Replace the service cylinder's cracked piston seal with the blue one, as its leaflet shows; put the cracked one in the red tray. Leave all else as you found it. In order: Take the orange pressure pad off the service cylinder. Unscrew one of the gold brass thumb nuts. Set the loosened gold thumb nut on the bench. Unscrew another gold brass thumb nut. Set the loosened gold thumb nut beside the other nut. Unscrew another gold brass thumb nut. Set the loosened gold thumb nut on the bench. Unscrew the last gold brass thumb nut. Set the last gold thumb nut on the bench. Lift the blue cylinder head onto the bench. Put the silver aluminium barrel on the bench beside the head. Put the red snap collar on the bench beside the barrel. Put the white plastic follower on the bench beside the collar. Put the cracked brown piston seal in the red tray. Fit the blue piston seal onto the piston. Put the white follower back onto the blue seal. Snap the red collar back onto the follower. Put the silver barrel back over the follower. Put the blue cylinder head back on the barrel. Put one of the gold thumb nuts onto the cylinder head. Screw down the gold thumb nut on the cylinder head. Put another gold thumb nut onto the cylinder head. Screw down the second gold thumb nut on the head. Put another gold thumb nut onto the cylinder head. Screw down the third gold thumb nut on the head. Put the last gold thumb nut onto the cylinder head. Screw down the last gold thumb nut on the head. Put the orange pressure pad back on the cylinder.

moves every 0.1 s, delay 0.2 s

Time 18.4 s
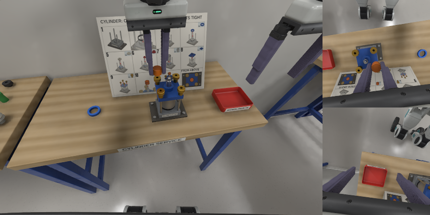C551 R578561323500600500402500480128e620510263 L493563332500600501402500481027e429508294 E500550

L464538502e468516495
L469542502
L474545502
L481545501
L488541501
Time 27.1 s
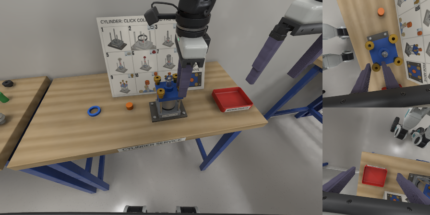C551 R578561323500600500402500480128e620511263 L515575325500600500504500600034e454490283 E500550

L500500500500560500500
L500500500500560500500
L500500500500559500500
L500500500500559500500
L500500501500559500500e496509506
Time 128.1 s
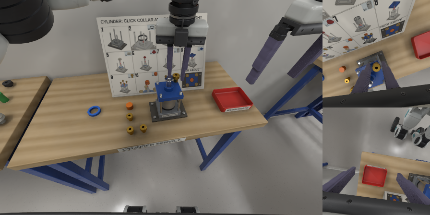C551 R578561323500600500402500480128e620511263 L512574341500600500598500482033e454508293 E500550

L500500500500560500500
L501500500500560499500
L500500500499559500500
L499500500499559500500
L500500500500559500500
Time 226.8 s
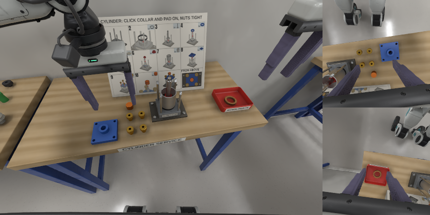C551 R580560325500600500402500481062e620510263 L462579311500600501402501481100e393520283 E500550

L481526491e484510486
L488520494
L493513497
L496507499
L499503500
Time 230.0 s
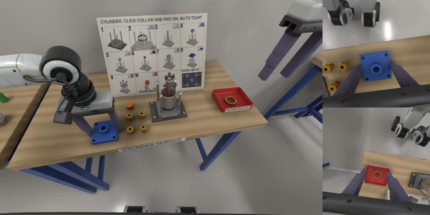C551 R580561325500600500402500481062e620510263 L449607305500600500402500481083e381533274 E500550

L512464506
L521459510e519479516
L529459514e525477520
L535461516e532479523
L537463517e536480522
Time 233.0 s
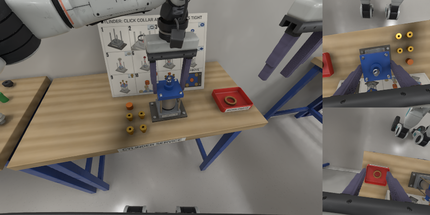C551 R580561325500600500402500481062e620510263 L505580331499600500402499481083e438519298 E500550

hold
L500501500500500500517
hold
hold
hold
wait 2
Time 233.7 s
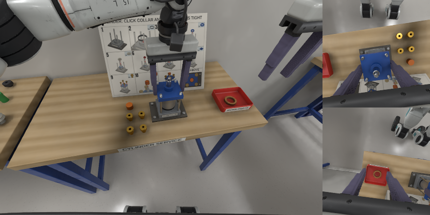C551 R580561325500600500402500481062e620510263 L505581331500600500402500481083e438520298 E500550

hold
L500496500
L500490500500499499500
L498478499500493499500
L494468498500487500460
L487462495500481501460
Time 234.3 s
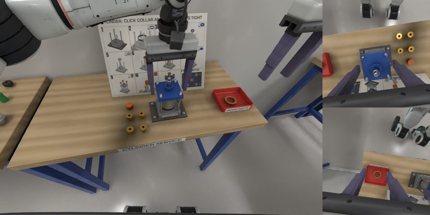C551 R580560325500600500402500481062e620510263 L505579331500600500402500481100e438519298 E500550

L479463492500477500460e483476492
L472475489499474500460
L468491488499471500465
L469512488499469500500
L471527488500467500500
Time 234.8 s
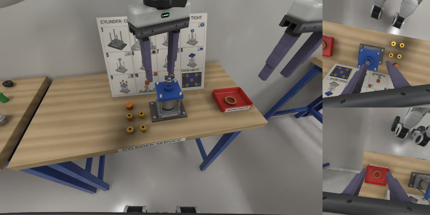C551 R580561325500600500402500481062e620510263 L496562328500600500416500446060e430509295 E500550

L476541490499467500500
L482547493499467500500
L488548495499468501500
L493544497500470501500e493512501
L497535499500472500500
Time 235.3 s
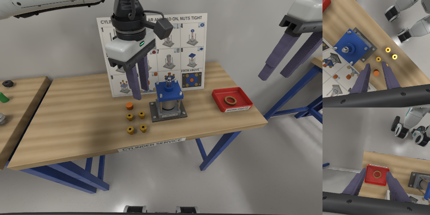C551 R580561325500600500402500481062e620510263 L482578322501600500462500408036e413514292 E500550

L499526500500475499500
L499519500500479500500
L499513499500484500500
L500506500500491500500
hold
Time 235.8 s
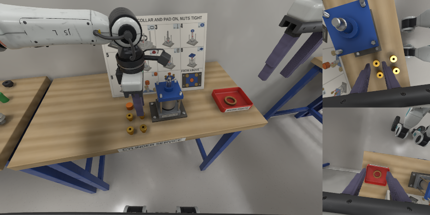C551 R580561325500600500402500481062e620510263 L480596321500600500511500401036e411520293 E500550

hold
hold
L501503500
L501508499
L500513499
L500515500
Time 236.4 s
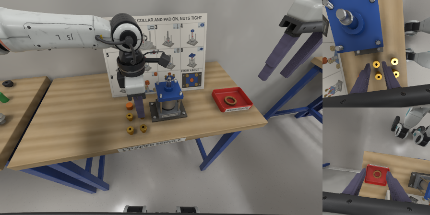C551 R580561325500600500402500481062e620510263 L480598321500600500519500402036e411521293 E500550

L500512501
L500507500
L500503500
L500501500
hold
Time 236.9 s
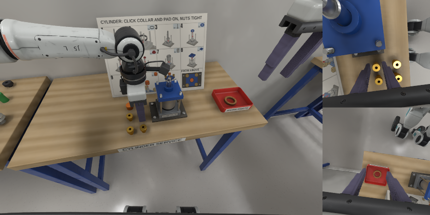C551 R580561325500600500402500481062e620510263 L480604321500600499519499402036e411524294 E500550

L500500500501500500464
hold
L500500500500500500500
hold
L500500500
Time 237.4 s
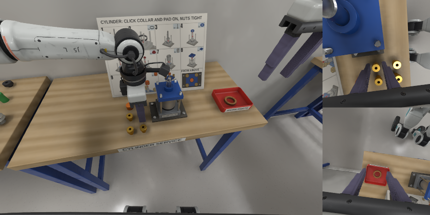C551 R580561325500600500402500481062e620510263 L480604321500600500519500402036e411524294 E500550

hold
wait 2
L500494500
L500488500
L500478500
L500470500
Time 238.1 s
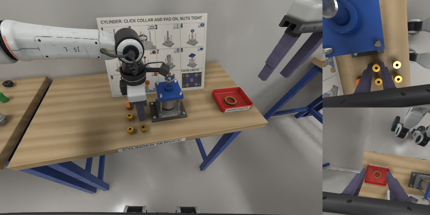C551 R580561325500600500402500481062e620510263 L480603321500600500519500402023e411524294 E500550

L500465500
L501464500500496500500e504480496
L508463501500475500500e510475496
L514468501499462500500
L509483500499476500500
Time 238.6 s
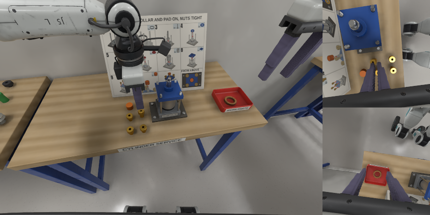C551 R580561325500600500402500481062e620510263 L480587321500600500521500402000e411516292 E500550

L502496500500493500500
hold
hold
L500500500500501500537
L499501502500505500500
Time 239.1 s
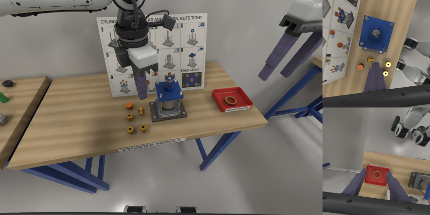C551 R580560325500600500402500481062e620510263 L484579322500600500553500415000e415510292 E500550

L498503504500511500500
L497505506500515499500
L497507507501518499500
L497508506501521498500
L498509505501523497500
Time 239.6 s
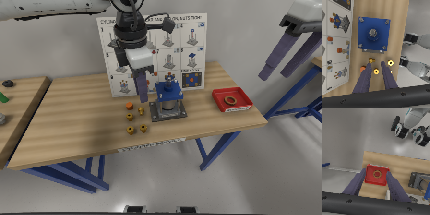C551 R580561325500600500402500481062e620510263 L483580323501600500538500407037e414512292 E500550

L498509506501525496500
L498509505500527496500
L498509505499528496500
L499509504499529495500
L499509503499530495500
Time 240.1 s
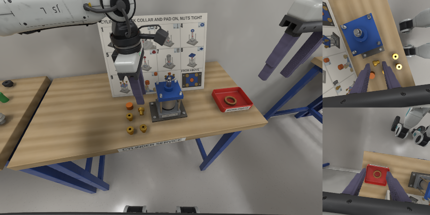C551 R580560325500600500402500481062e620510263 L482585326507600499492500400037e410518292 E500550

L499509503498530495500
L499508503497529494500
L498509502496529494500e503511503
L498509501495529494500e507509504
L498509501494528495500
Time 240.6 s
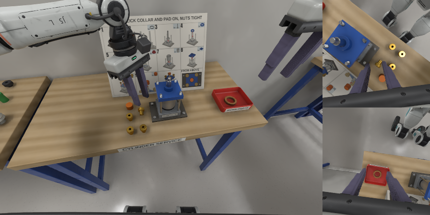C551 R580561325500600500402500481062e620510263 L481590328515598489440500420037e409526293 E500550

L498509501493526495500
L498509500493524495500
L498509500492522496500
L498509499491520496500
L498508499491516497500
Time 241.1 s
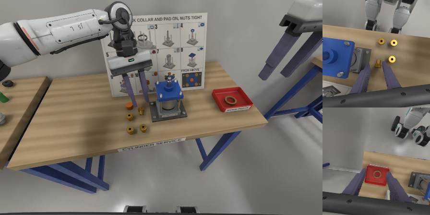C551 R580560325500600500402500481062e620510263 L480595328514594469409500458037e415532296 E500550

L498506498491513498500
L499503498494508499500
hold
hold
hold
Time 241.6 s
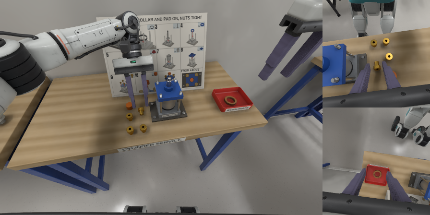C551 R580560325500600500402500481062e619510263 L479598328509588453402500480037e428537299 E500550

L500505502500503500500
L499510502500506500500
L499514501
L500516500
L500514500
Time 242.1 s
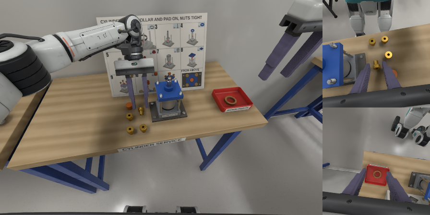C551 R580560325500600500402500481062e620510263 L479601328507588452401500485037e430538300 E500550

L500508500
L500503501
L500501500
hold
L500500500500501500463
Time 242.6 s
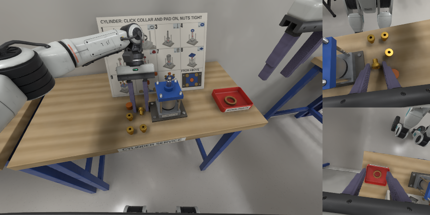C551 R580560325500600500402500481062e620510263 L479605328507588452401500486037e430540300 E500550

hold
L500500500500500500500
hold
hold
hold
hold
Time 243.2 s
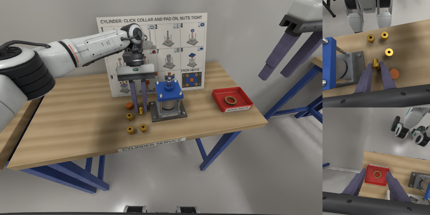C551 R580560325500600500402500481062e620510263 L479606328506588452401500486024e430540300 E500550

hold
L500493500
L500486500
L501482500
L500483500
L499488500504503500500
L498493500508507501500
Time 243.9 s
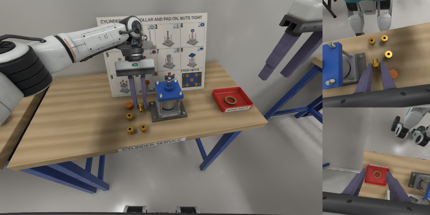C551 R580560325500600500402500481062e620510263 L479600328507588453401500486023e430538300 E500550

L498496500511509501500
L498498500514510500500
L498498500516512499500
L498499500517514499500
L499499501519515498500
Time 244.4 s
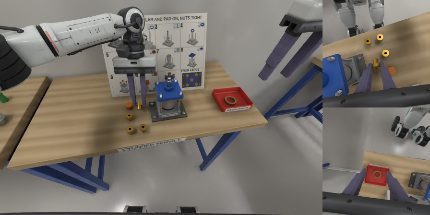C551 R580560325500600500402500481062e620510263 L478597328500596470400500501023e423533298 E500550

L499499501520515497500
L500498501520516495500e470492488
L501498500520517494500
L501499500520517492500
L502499500519517491500
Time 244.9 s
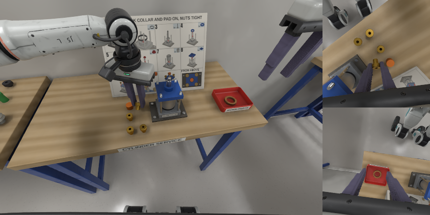C551 R580560325500600500402500481062e620510263 L477596329502600508405500530023e409529294 E500550

L503500500518516490500
L503500499517516489500
L503500498516515489500
L503500498515514489500
L504502498513513489500
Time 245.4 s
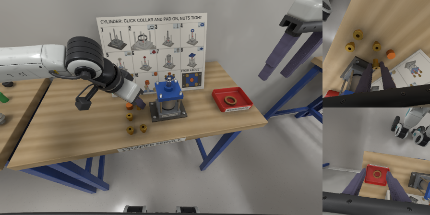C551 R580561325500600500402500481062e620510263 L479596329527589537418500558023e390532283 E500550

L503502498511512489500
L503503499509510491500
L502504500507507493500
L501509500503504496500
L500513500
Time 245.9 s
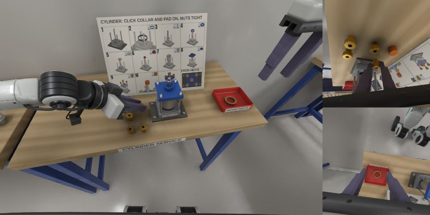C551 R580560325500600500402500481062e620510263 L481597328551572546433500574023e377540270 E500550

L500512500500500500500
L500508500
L500505500
L500502500
L500501500500500500500
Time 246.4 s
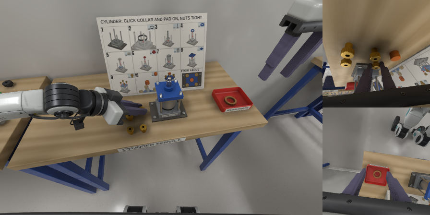C551 R580560325500600500402500481062e620510263 L481602328554570547435500576023e376544267 E500550

hold
L500501500500500500514
hold
hold
hold
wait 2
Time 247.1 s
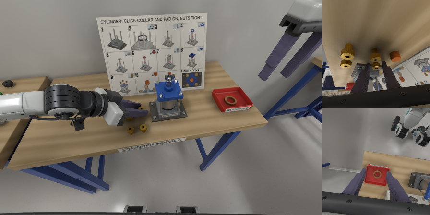C551 R580560325500600500402500481062e620510263 L481603328554570547435500576036e376544267 E500550

L500498500
L500493500
L500488500
L500485500
L500484500499499501500
L498489500495495505500
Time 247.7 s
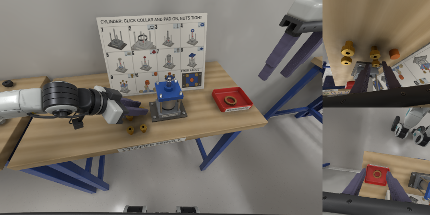C551 R580560325500600500402500481062e620510263 L481600328554570547435500576037e376543267 E500550

L497497499491491510500e516485522
L496500499488487511500
L496500499488484511500
L496500500488481510500
L496500499488480508500
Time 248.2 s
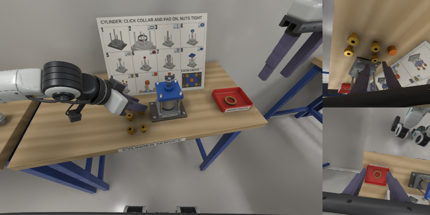C551 R580561325500600500402500481062e620510263 L479596327540581544426500567037e381537275 E500550

L496499499489478506500
L497499499489477505500
L498499498489475504500
L498498498490474503500
L498498498491473501500e520492510
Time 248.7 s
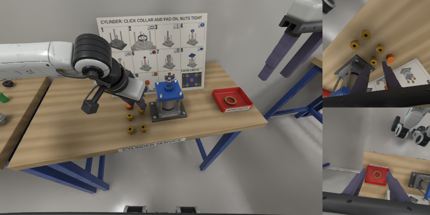C551 R580561325500600500402500481062e620510263 L477596327512593534406500533037e396531287 E500550

L499499499491472500500
L499499499491471499500
L501499499493471498500
L501500499494471498500
L501500499494471498500
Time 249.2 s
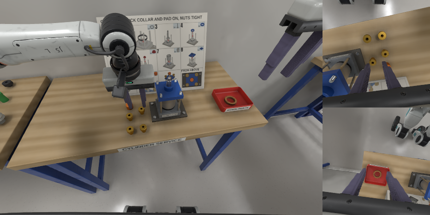C551 R580560325500600500402500481062e620510263 L476594326497598518402500481037e407528293 E500550

L502500500495471497500
L503500501497471497500
L503501500497471497500
L502502500498471497500
L502502501498472497500
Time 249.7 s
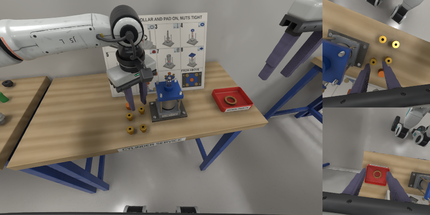C551 R580560325500600500402500481062e620510263 L478594326495600506426500432037e411529295 E500550

L502501501499474498500
L502502501499475498500
L502502501500476498500
L501502501500477498500
L501502501500479499500
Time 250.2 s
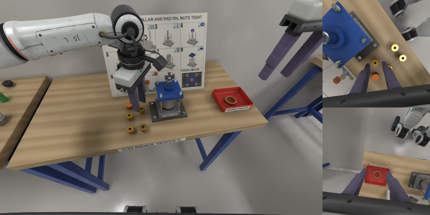C551 R580560325500600500402500481062e620510263 L479595326498600500470500405037e412530295 E500550

L501503501500481499500e500498500
L501503500500483500500
L500502500500486500500
L501502500500489500500
L500501501500493500500
